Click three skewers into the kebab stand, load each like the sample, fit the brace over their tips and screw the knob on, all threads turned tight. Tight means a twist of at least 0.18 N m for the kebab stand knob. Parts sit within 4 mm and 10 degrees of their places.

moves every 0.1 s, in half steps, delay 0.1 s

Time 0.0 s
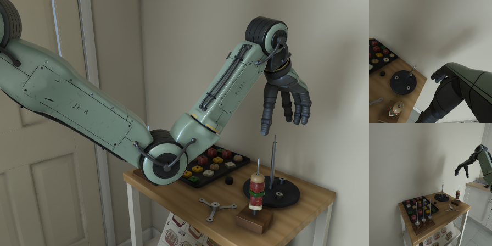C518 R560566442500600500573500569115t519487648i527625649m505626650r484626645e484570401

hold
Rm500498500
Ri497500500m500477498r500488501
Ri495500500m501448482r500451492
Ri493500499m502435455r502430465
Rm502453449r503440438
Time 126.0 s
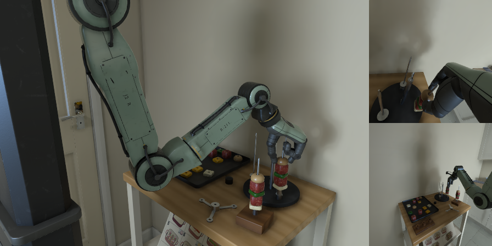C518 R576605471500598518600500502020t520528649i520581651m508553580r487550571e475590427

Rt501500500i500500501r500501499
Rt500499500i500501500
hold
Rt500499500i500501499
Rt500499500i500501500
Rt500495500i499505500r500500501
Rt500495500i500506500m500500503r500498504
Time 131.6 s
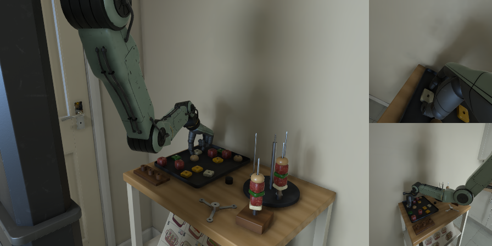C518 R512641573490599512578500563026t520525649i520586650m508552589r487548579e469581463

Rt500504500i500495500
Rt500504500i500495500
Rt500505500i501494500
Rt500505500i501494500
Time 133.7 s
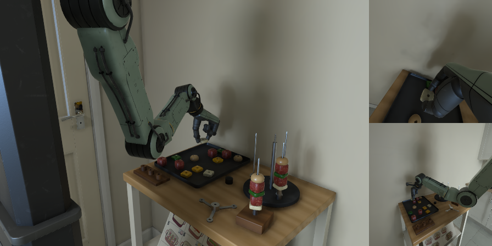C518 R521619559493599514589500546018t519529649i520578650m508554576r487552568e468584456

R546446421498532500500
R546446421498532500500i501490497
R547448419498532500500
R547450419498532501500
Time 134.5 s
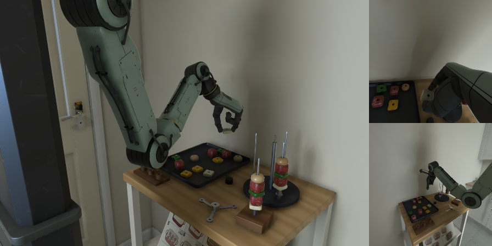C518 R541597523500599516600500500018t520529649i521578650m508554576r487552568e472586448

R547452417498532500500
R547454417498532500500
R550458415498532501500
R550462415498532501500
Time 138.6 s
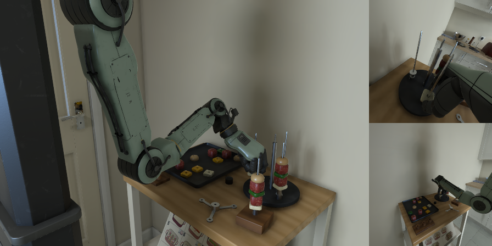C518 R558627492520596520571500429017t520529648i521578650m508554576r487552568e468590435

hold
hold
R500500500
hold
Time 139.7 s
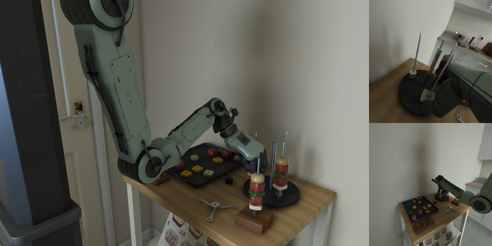C518 R558627492520596520571500429018t520529648i520579650m508554576r487552568e468590435

Rt500499500i500501500
Rt500499500i500501500
Rt500495500i499505500
Rt500493500i499508500m500499506r500498505
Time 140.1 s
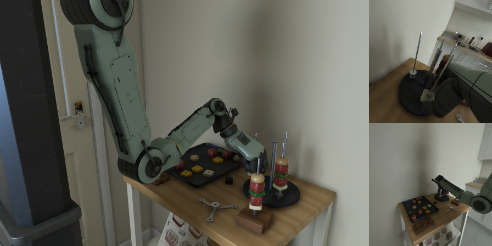C518 R558627492520596520571500429022t520527648i520581650m508554576r487552568e468590435

Rt500495500m500498509r500497508
Rt500499500m500498509r500497508
R493496494t500502500m500500507r500499506
R478486480498500500500m500501505r500500504
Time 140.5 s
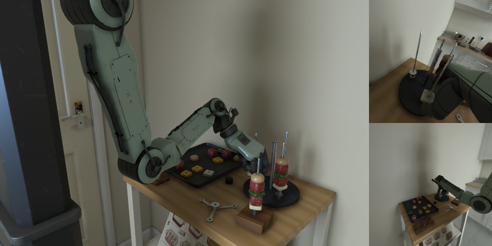C518 R558627492520596520571500429028t520523648i519588650m508551586r487548577e467590435

R461478484m500501503
R440478508500502498500
R437484540502504499500r500500501
R447492571502504499500
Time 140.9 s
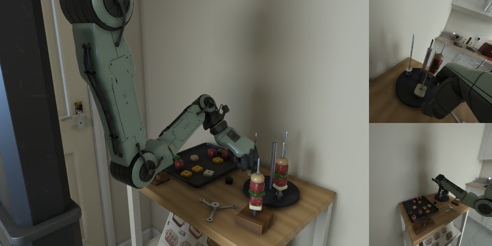C518 R546622494521596520570500428027t520524648i519588650m508552589r487548579e463591433

R463500592500504500500
R479502602
R489502604
R495502604
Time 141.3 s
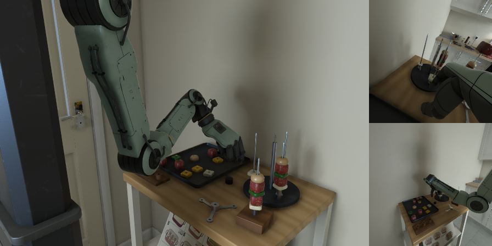C518 R541622515522596520568499427027t520524648i519588650m508552589r487548580e467587448

R500502601502498500500
R502502601502496500500
R504506602504494499500
R508508601504494499500
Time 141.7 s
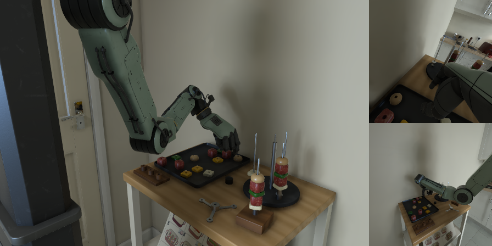C518 R541623538522595521570499428027t520524648i519588650m508552589r487548580e472579466

R510512595505494497500
R509516587505494497500
R507522574504494499500
R505528547504494499500
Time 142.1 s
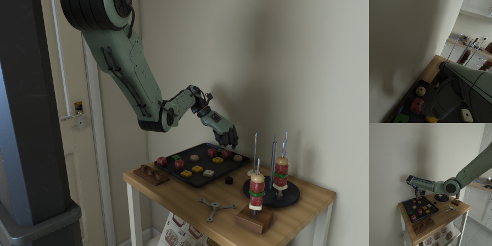C518 R543627557523594523573499431027t520524648i519588650m508552589r487548580e476567482

R503530519
R501520504
hold
hold
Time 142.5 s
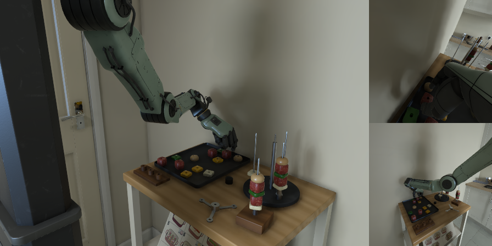C518 R543631560523594525574500432027t520524648i519588650m508552589r487548580e476565484

hold
hold
R499502498500506500500
R497504497500512500500
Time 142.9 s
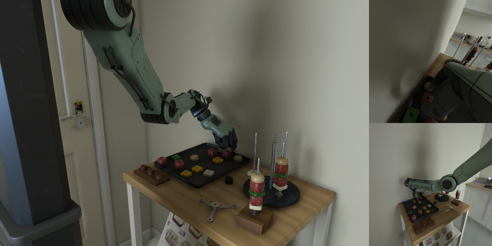C518 R543632560523594525572500431027t520524648i519588650m508552589r487548580e476565484

R494512499500516500500
R494520499500516500500
R496526499500510500500
R499530498
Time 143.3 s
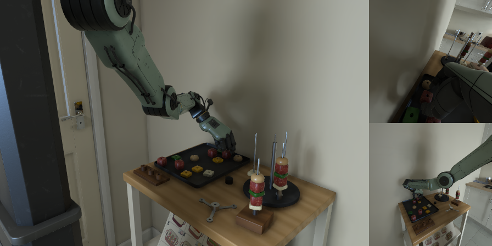C518 R542636560526594522565500424027t520524648i519588650m508552589r487548580e477559490

R500520498
hold
hold
hold
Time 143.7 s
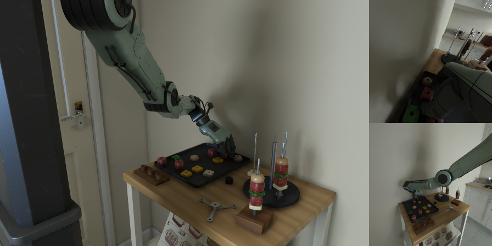C518 R542638559526594522565500424027t520524648i519588650m508552589r487548580e478558491

Rt499501500i500499500
Rt499504500i500495500
hold
Rt500504500i500495500
Rt500504500i500495500
Ri500495500
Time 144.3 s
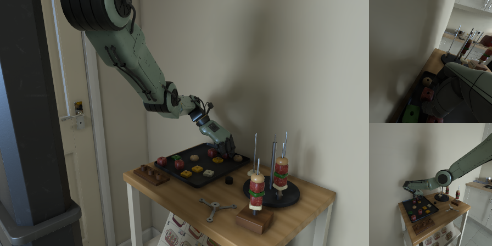C518 R542638559526594522565500424021t519528648i520583650m508552589r487548580e478558491

Rt500504500i501495500
Rt500504500i500499500
Rt500503499i500496499
Rt501507498i501492498m500500497r500500497
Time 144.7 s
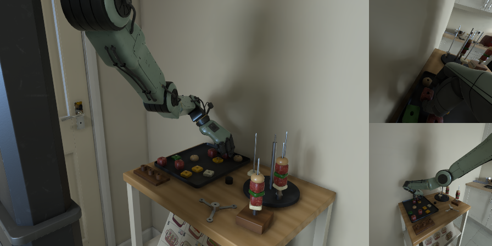C518 R542638559526594522565500424017t519531649i520581650m508552589r487548580e478558491

Rt501510498i502488497m500500496r500500496
R500500500t501510498
Rt501511498i502489497m500500496r500500497
Rm500500496r500500497
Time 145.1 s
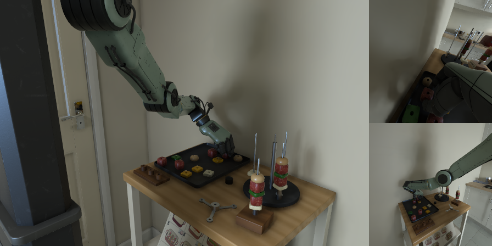C518 R542639559526594522565500424015t519532648i521578650m508552585r487548576e478558491

Rm500500496r500500497
R500496500m500500496r500500497
R500476500m500500496r500501497
R500456498
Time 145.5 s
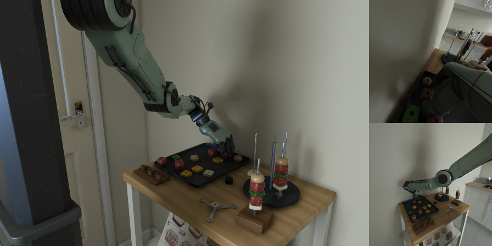C518 R542638559526594522565500424015t519532648i521578650m508553580r487549572e478559490

R504444491i501490498m500501497r500501497
R507440479498498501500
R512440470497496503500
R517444457497494503500m500501499r500502498
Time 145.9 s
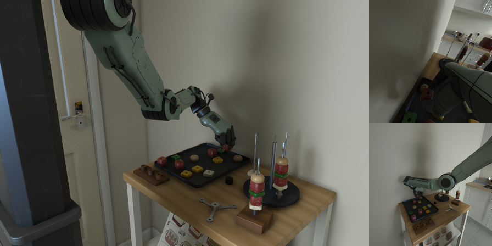C518 R543625557525594522566500425015t519532648i521578650m508554576r487550569e477566483

R519448449495492503500
R519448441496492501500
R520446435498492501500
R519446431500490500500
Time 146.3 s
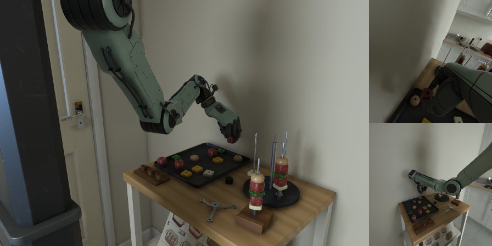C518 R547613545521595521570500429016t519532648i521578650m508554576r487552567e477574472

R519444424500488500500
R520444418498488500500
R520444418499488498500
R518446418500490498500
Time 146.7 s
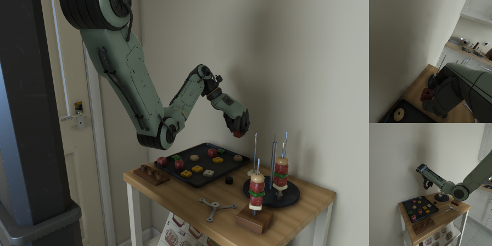C518 R551600528519595524577500436016t519532648i521578650m508554576r487552567e476581460

R518446418500490500500
R520446418498488500500
R521446417500488498500
R519448416502488499500
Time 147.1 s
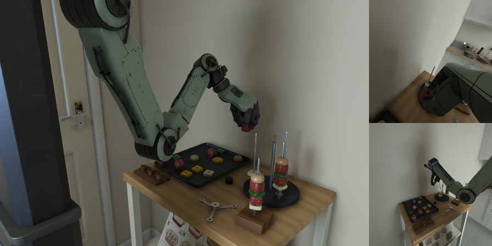C518 R555588510518595526582501443016t519532648i521578650m508554576r487552567e477584450

R515454415500486498500
R511476431501488496500
R507504456502494499500
R503514480500498498500
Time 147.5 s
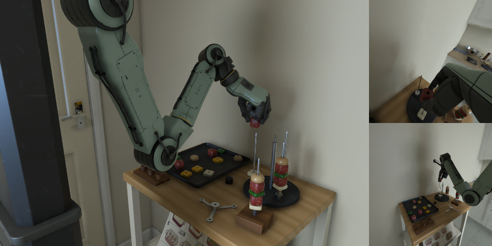C518 R558580493516594530587500451016t519532648i521578650m508554576r487552567e476587442

hold
R500502500
hold
hold
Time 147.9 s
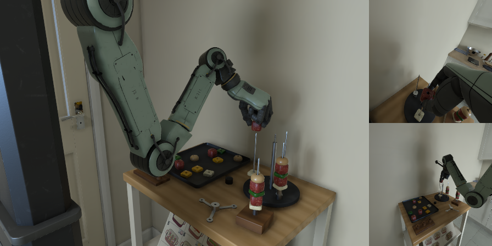C518 R558582492517594530587500452016t519532648i521578650m508554576r487552567e475587441

R498508500t502511497
R498518500
R498526500
R500534500500502502500
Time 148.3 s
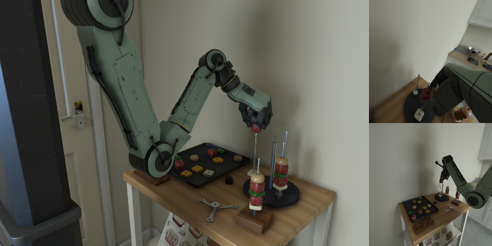C518 R558585492517594530587500451015t520532648i521579650m508554576r487552567e473588439

R500550500500512500500
R498564501500520500500
R497576503500524500500
R497586503500526500500
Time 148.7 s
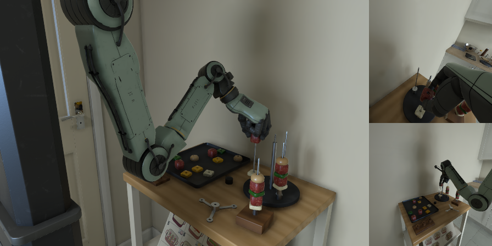C518 R558597492519594528582500443015t520532648i521578650m508554576r487552567e469589436

R499588504500528498500
R500584502500526500500
R498572501500522500500
R500558502500518500500
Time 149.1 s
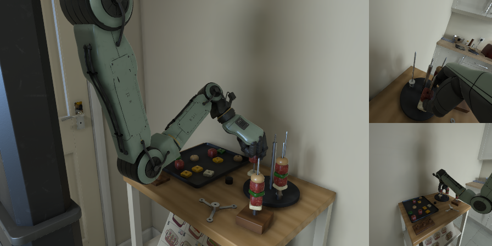C518 R557616492525594523568500427015t519532648i521578650m508554576r487552567e467590436

R500532502500510500500
hold
R500500500
hold
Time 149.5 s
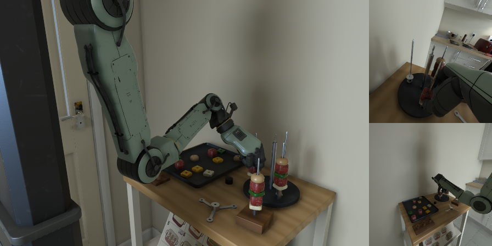C518 R557622492527594522564500423015t520532648i521578650m508554576r487552567e467590436

Rt502508499i501492498
Rt500503500i500497500
Rt500499500i500501500
hold
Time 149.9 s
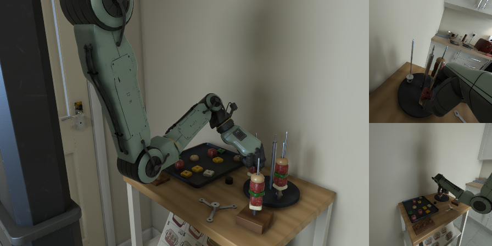C518 R557622492526594522564500423018t519531648i520580650m508554576r487552567e467590436

Ri500501500
Rt500499500
Rt501497500i500502500
Rt500493500i499508499m500499504r500499504
Rt500493500m500498508r500498506
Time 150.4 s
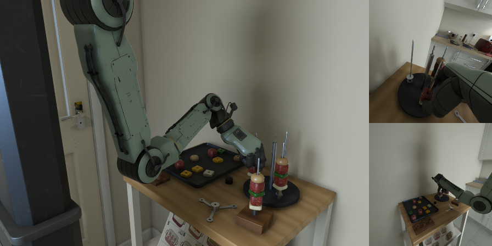C518 R557622492526594522564500423022t520527648i520583650m508554576r487551568e467590436

Rt500496500m500498509r500499506
R499498498t500500501i500501500m499499508r500499507
R484488488t500501500m499500506r500499506
R468476480500498500500t500501500r500498505
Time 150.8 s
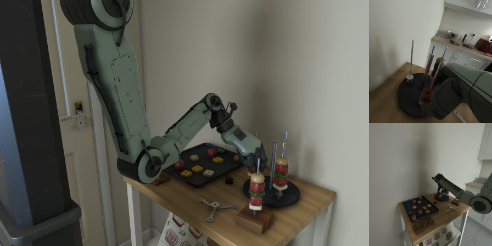C518 R556621491526594522564500423027t520524649i519589650m508552587r487549577e466590435

R451472490500488502500r500499503
R442476508497478503500
R442484525497470503500
R446492536497466503500m500500501
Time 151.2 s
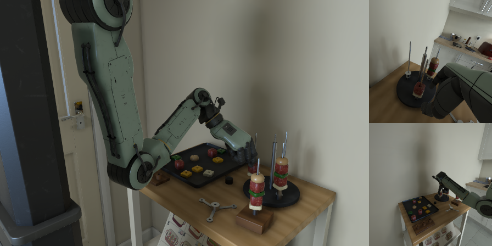C518 R544615492522595524575500433027t520524648i520589650m508552589r487548580e460591429

R450496543497466503500
R451498548497466503500
R453502550497466503500
R452504552497466503500
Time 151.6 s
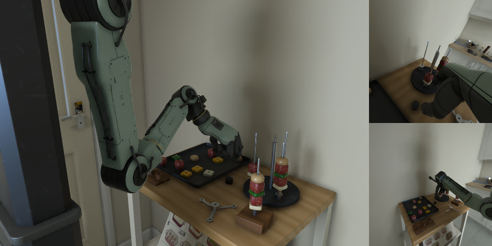C518 R532615503513596526589500455027t520524648i520589650m508552589r487548580e458592427

R454504554498464501500
R454504554498464501500
R453506556497466503500
R455506559497466503500
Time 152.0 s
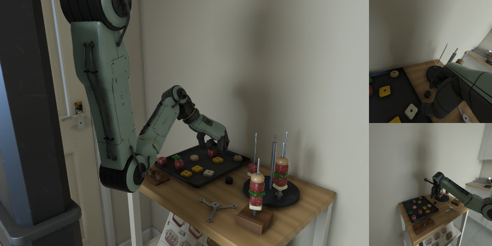C518 R521616515505597525598500480027t520524648i520589650m508552589r487548580e457592428

R454506561498466501500
R454506561496466501500
R454506561496466501500
R455508559498466501500
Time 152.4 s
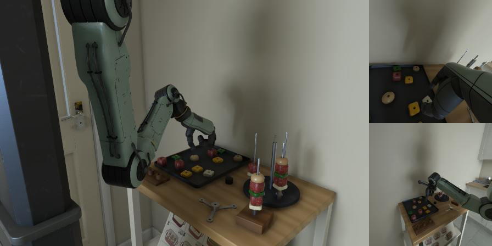C518 R511618529499598522600500507027t520524648i520589650m508552589r487548580e457591432

R455508559498466500500
R455510559498466500500
R457512559498466500500
R458512560498466500500
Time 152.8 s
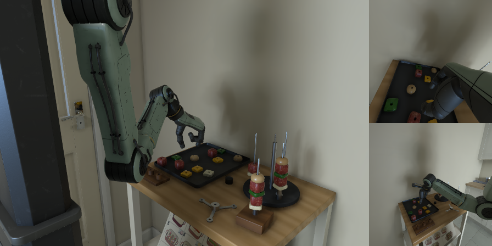C518 R500620542494598518595500533027t520524648i520589650m508552589r487548580e458590438

R459514558498466500500
R462518554498466500500
R465526551498466500500
R468530546498470500500
